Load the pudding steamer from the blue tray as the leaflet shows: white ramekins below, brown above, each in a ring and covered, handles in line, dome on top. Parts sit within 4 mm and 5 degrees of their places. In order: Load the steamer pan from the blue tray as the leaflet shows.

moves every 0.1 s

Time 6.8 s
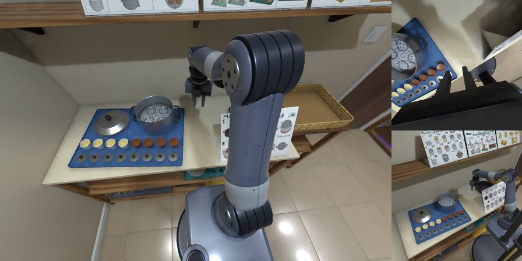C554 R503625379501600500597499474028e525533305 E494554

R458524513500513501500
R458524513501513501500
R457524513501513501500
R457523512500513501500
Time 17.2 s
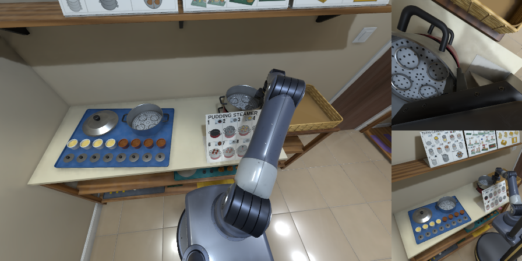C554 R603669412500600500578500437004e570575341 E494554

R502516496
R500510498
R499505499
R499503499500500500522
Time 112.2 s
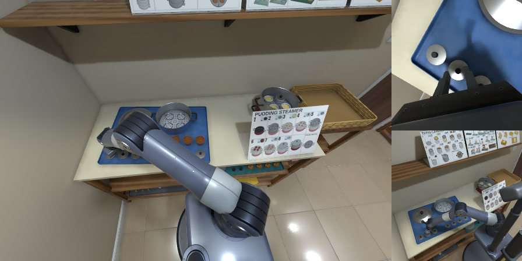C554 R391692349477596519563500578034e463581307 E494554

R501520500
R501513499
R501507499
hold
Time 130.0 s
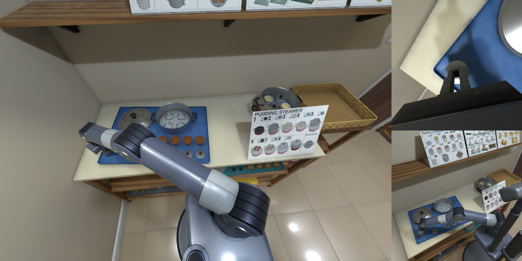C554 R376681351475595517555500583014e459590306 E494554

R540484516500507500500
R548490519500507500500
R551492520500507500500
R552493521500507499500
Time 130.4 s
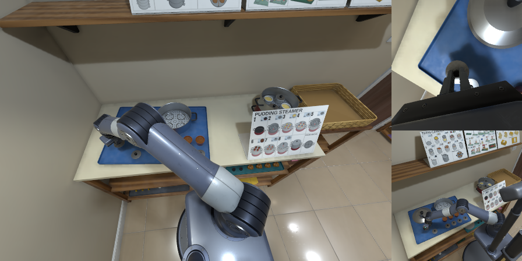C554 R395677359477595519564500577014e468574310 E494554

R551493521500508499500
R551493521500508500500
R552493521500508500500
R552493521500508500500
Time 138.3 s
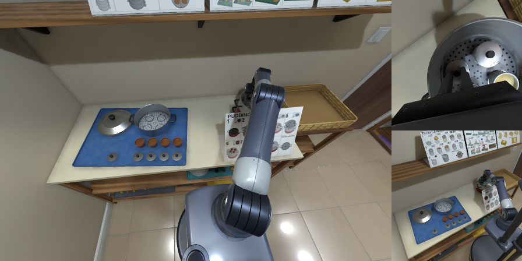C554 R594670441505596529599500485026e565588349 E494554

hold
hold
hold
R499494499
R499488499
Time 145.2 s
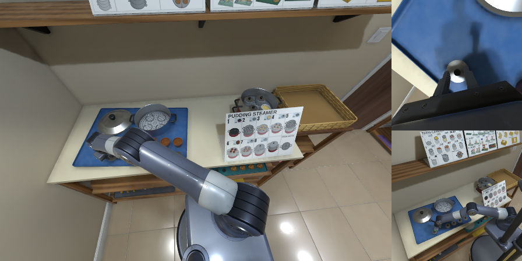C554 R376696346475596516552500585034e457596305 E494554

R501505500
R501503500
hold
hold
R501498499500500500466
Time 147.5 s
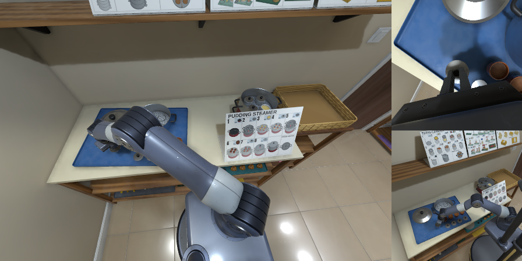C554 R391676351477595519563500578014e465575305 E494554

R552489516500511500500
R553490516500510500500
R553490516500510499500
R552489516500511499500
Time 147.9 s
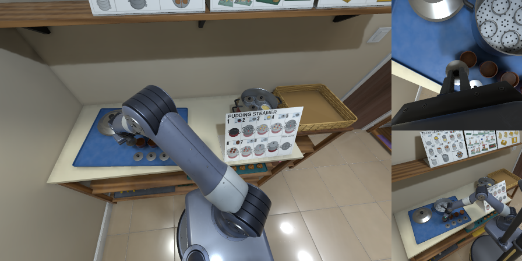C554 R414672358480595522575500567014e476561308 E494554

R552489517500511500500
R553490517500510500500
R553490516500510499500
R553489516500511499500
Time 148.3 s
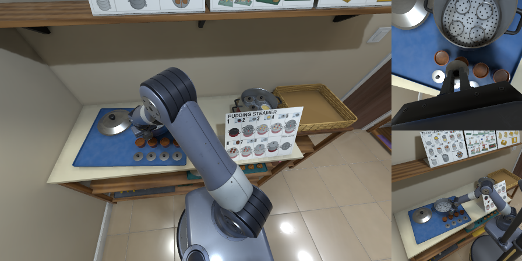C554 R436668366484595525584500554014e488552311 E494554

R553489516500511500500
R554490516500510500500
R553490517500510500500
R552490516500510499500
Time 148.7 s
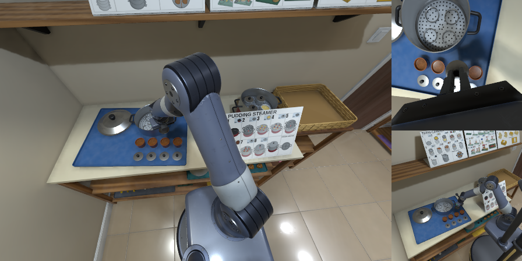C554 R459664373488595527592501540014e500545312 E494554

R553490516500511499500
R553489516500511500500
R553489516500510500500
R553490516500510499500
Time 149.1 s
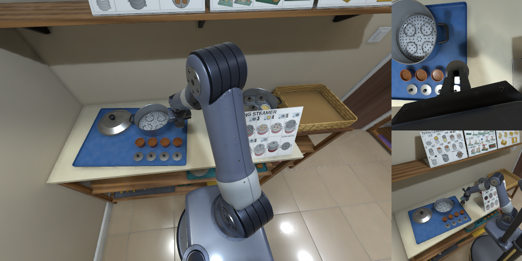C554 R482659380492596528597500525014e511541313 E494554

R554490516500511499500
R552490516500511500500
R553490516500510500500
R554490516500510499500
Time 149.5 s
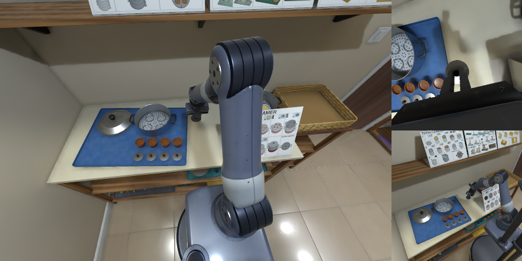C554 R505655387497596529600501510014e522538314 E494554

R553490516501511499500
R553491516501511500500
R552492516500510500500
R553494516500510499500
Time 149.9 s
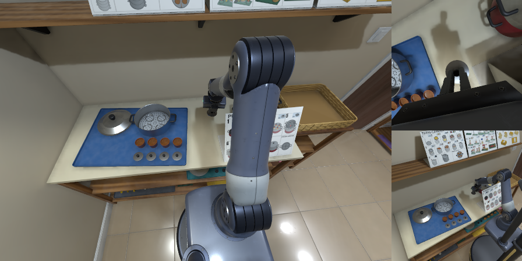C554 R528652395501596529600500494014e531538316 E494554

R553495516500511499500
R553496516500511500500
R553497516500510500500
R554498516500510499500
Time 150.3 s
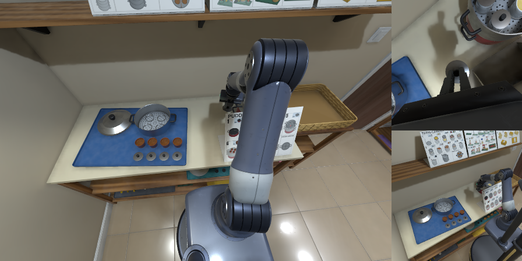C554 R551650402506596528598500478014e540540319 E494554

R553499515500511499500
R553500515501511500500
R553501516501510500500
R553502516500510499500
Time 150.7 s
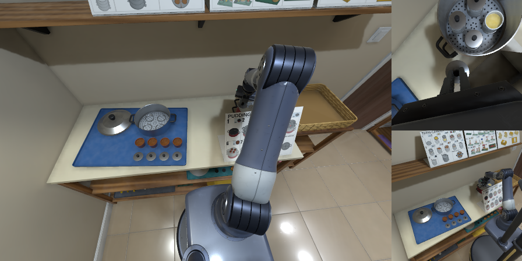C554 R574651409510596527593500463014e550546325 E494554

R553502516500510499500
R553502515500511500500
R553502515501511500500
R552503515501510499500
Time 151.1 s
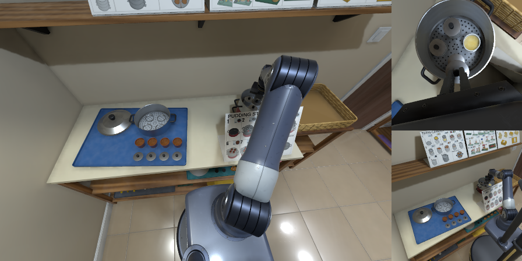C554 R597652416515596525586500449014e560555331 E494554

R550502515500510499500
R545502513500509500500
R537501510501507500500
R525500506501505499500
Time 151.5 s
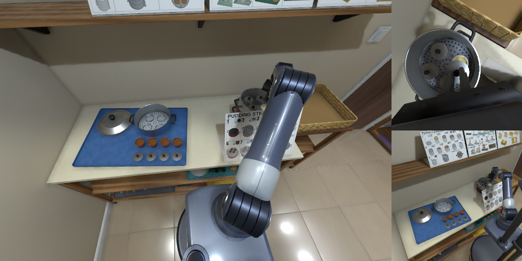C554 R615653421517596523579500439014e570567336 E494554

R514499504500503499500
R506499501
hold
hold
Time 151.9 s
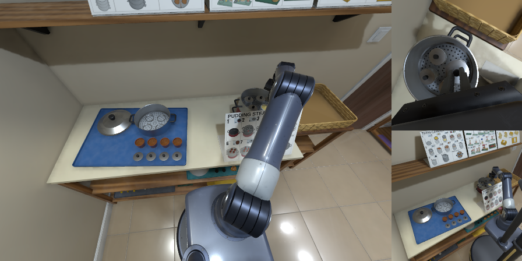C554 R618653422519596522578500437014e572570337 E494554

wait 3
R499499499
R498499498
hold
hold
R500499499
hold
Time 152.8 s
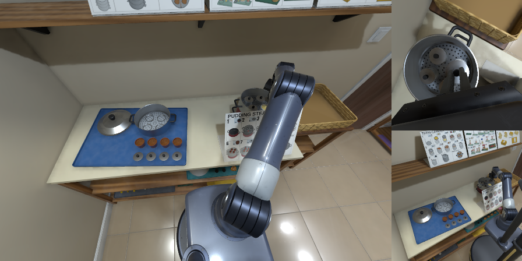C554 R618654422519596522578500437014e571569337 E494554

R500501499
R500505499
R500512499
R500521500
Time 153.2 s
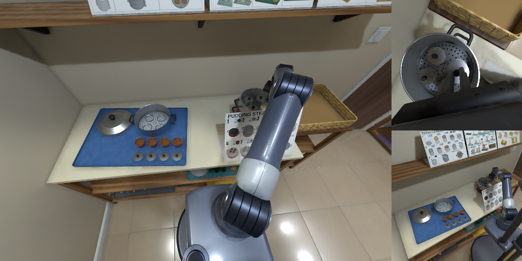C554 R618658422519596522578500437014e572571338 E494554

R500526500
R500525499
R499521499
R500514499
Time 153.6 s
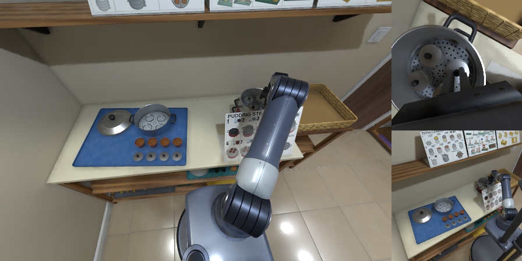C554 R618668422519596522578500437014e573576340 E494554

R500508499
R500504499
R499502499500500500515
hold
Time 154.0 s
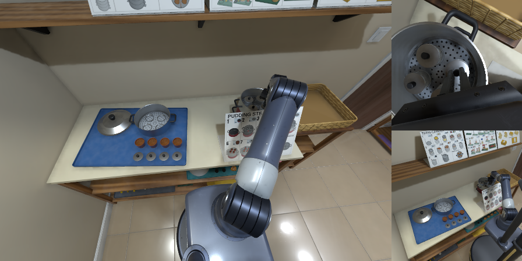C554 R618670422519596522578500437014e573577341 E494554

hold
hold
hold
hold
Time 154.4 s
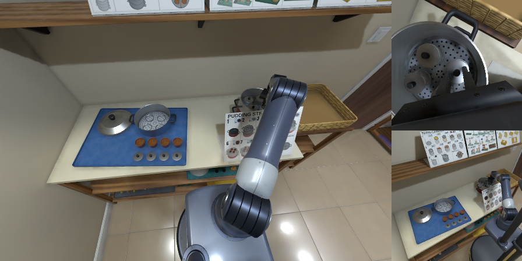C554 R618670422519596522578499437029e573577341 E494554

hold
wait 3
R500493499
R500487499
R499477499501499500500
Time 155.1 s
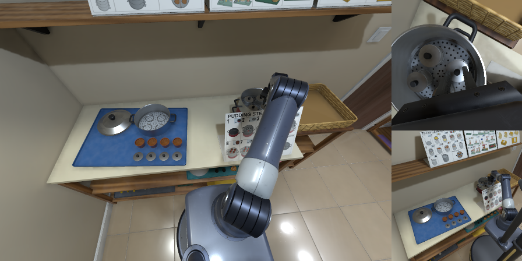C554 R618667422518596522578500437029e573576340 E494554

R496469498500498500500
R489468497499495501500
R480473496499492501500
R468483494499490501500
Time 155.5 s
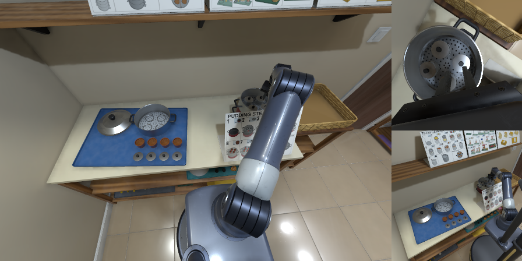C554 R612655421516596523583500445029e570568337 E494554

R456492491498488501500
R448498490498486501500
R446500490498486501500
R446501490498487501500
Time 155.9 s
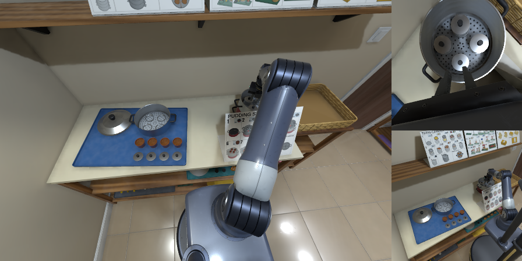C554 R589654418510597523593500463029e561558334 E494554

R444501489498486501500
R445501489497486501500
R446501489497486501500
R446502489497486501500
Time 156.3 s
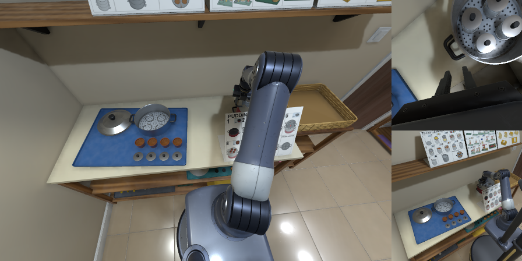C554 R565655413504598521599499483029e550552332 E494554

R445501489498486501500
R446502489498486501500
R445503489498486501500
R446505489497486500500
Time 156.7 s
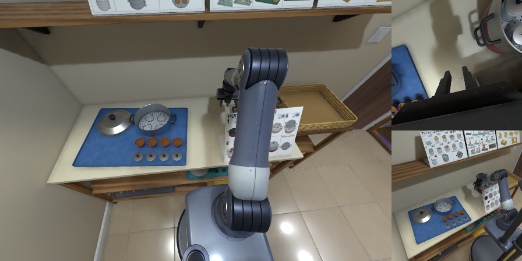C554 R541657409500598518600500504029e540549330 E494554

R446507489497486500500
R447508489498486500500
R447509489498486500500
R447509489497486500500
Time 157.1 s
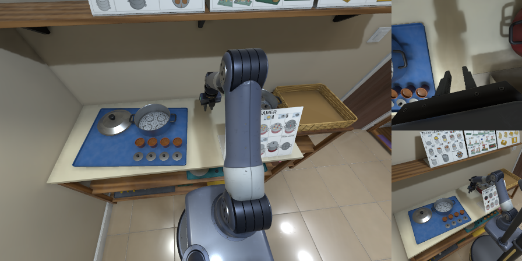C554 R518660405497599514597499526029e530550330 E494554

R448509489498487500500
R448508490498487500500
R447508489498486500500
R448509489498486499500
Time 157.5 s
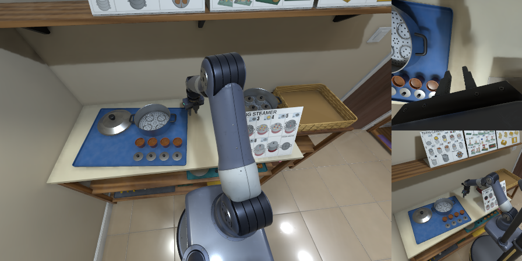C554 R495664400496599510589499545029e518553331 E494554

R448509489498486499500
R447509489498486499500
R448508489498486499500
R448508489498486499500
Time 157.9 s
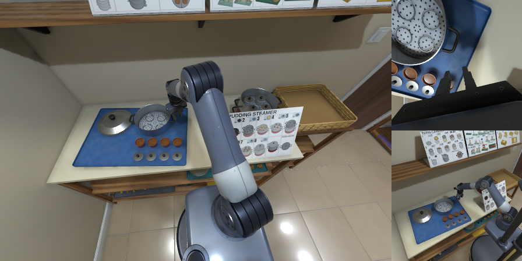C554 R472669396497600505578499563029e506559332 E494554

R449509489498486499500
R448509489498486499500
R449508490499486499500
R448508490499486499500
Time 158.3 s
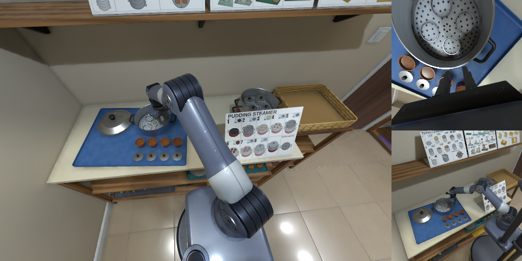C554 R449673392498600502563499578029e493568331 E494554

R450508490499487499500
R458508491499489499500
R466506492499491500500
R477503495499493500500
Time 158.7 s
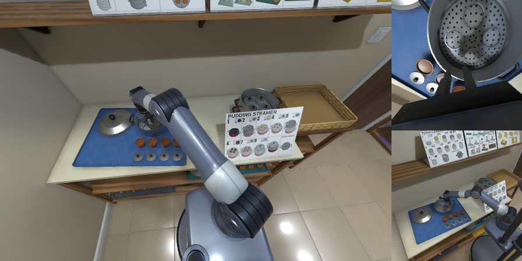C554 R431676388500600500550500587029e482580330 E494554

R486501496500496500500
R494501498500498500500
hold
hold
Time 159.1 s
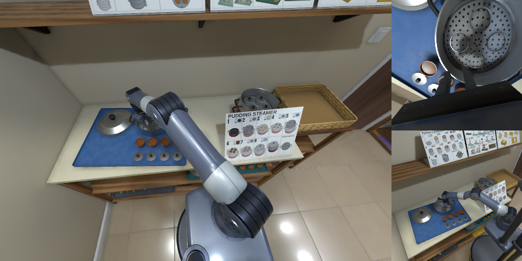C554 R428677388500600500547500588029e480584330 E494554

hold
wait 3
R502498500
hold
hold
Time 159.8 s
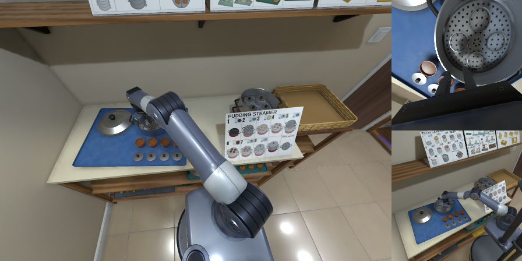C554 R429676388500600500547500588029e480583330 E494554

hold
R502499499500498500500
R503499499500496500500
R505499499500494500500
R507499498500490500500
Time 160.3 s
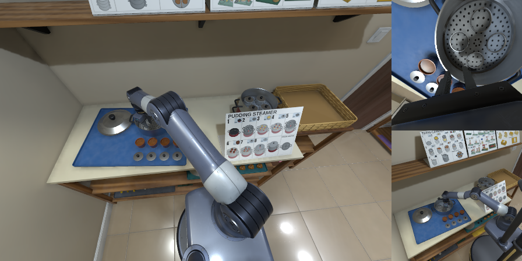C554 R430677388500600500542500591029e480583330 E494554

R509499498500487500500
R510499498500484500500
R510499498501483501500
R511499498500483500500
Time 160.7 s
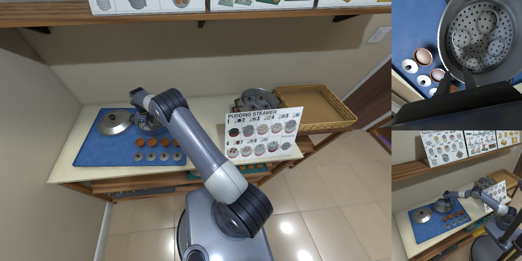C554 R433677387500600500521500598029e482579330 E494554

R511498498500482500500
R511499498500482500500
R511499497500482500500
R510499498500482500500
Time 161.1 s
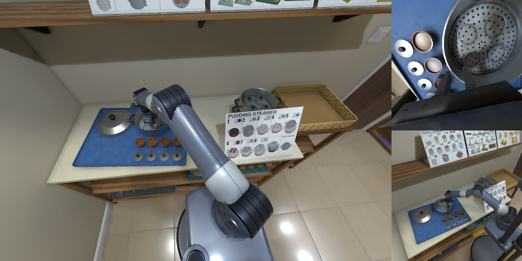C554 R438677387500600500494500600029e484576330 E494554

R510499498500482500500
R511499498500483500500
R511499498500483500500
R510499498500483500500
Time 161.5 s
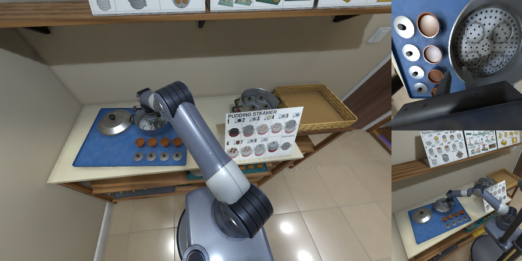C554 R442677386500600500467500594029e486573330 E494554

R509499498500486500500
R507499498501489500500
R505499498500492500500
R503499499500495500500
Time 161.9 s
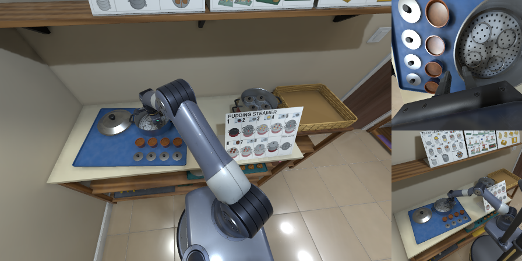C554 R444677386500600500451500587029e488572330 E494554

hold
hold
hold
R501503499
R501509499
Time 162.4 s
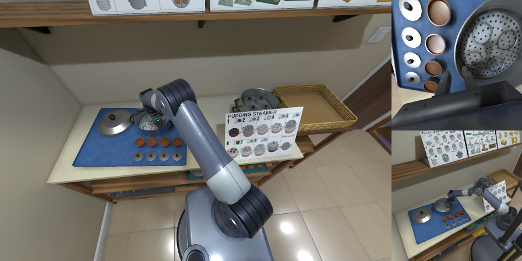C554 R445677386500600500449500586029e488572330 E494554

R501519499
R501525499500499500500
R501526500
R501523499
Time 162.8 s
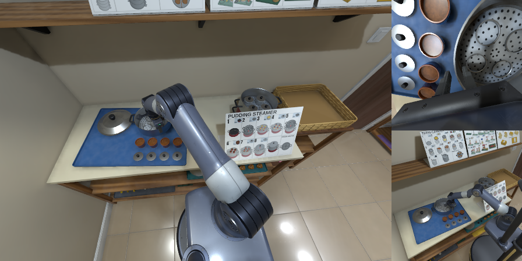C554 R445687386500600500449500586029e486578332 E494554

R501516499
R501509499
hold
hold
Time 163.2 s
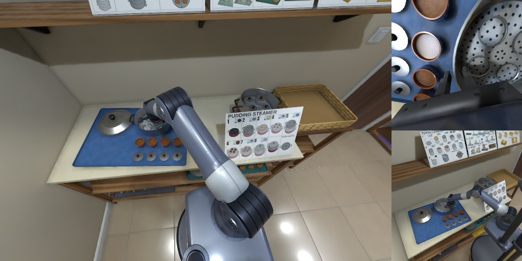C554 R445693386500600500449500586029e485581333 E494554

R501499499500500501471
hold
hold
hold
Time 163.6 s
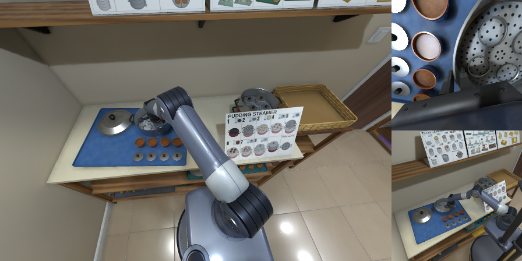C554 R445693386500600500449500586011e485581333 E494554

hold
hold
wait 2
R501494499
R501487499
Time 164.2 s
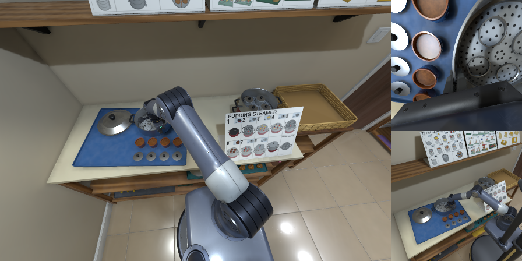C554 R445692385500600499449501586004e485581333 E494554

R501475501501500500500
R502466501
R508461502
R516462503
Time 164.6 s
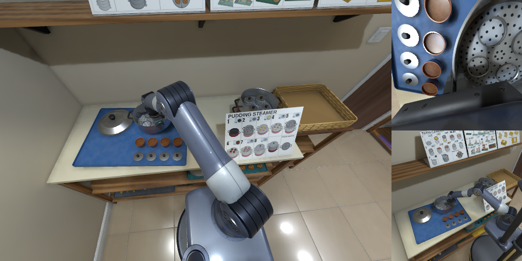C554 R447680386501600499449501586004e488573331 E494554

R530469505
R542478506501499501500
R549483507
R551486507
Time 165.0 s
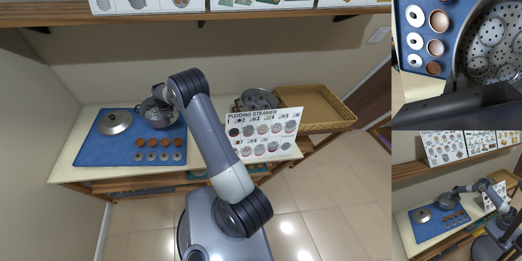C554 R463670388500600499448501585004e498562330 E494554

R553486508502500500500
R553486508502499500500
R552486508
R553487508
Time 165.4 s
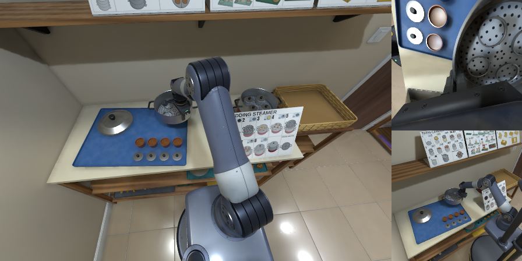C554 R485665392501600499447501585004e511555330 E494554

R553487508501500501500
R553486508501499501500
R553486508
R554486507
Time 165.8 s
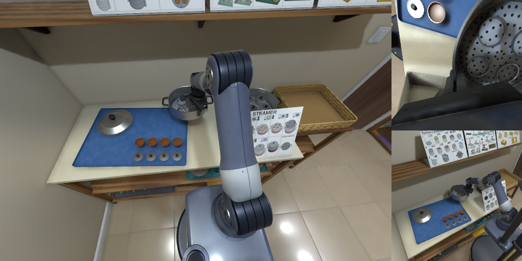C554 R508660395500600499446501584004e523551330 E494554

R554486508
R553486508502499501500
R552487508
R552487508
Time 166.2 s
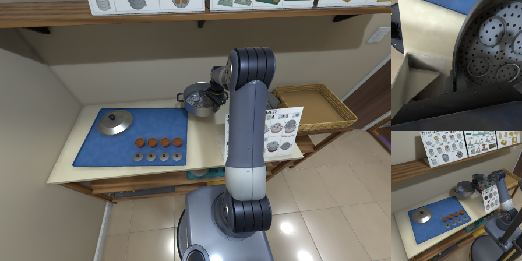C554 R531655399500600499445501583004e534549329 E494554

R553487508502500500500
R553486508
R552487507501499500500
R553488508
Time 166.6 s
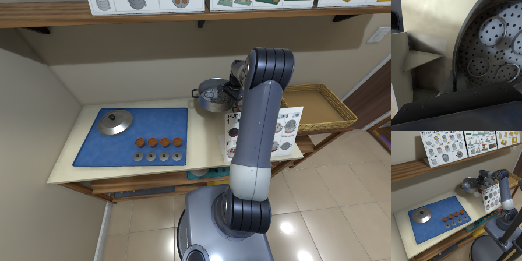C554 R554650402500600499444501583004e545550330 E494554

R553490508
R554491508502500501500
R553491508502499501500
R553492508
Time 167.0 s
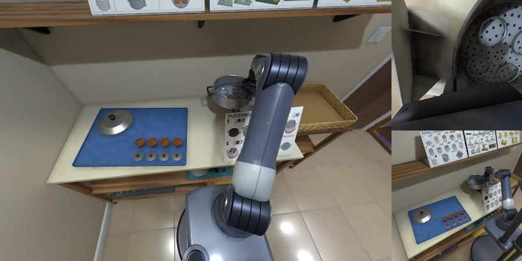C554 R578646406500600498443501582004e556554332 E494554

R553492508
R553492508502500500500
R552492508502499500500
R550492507
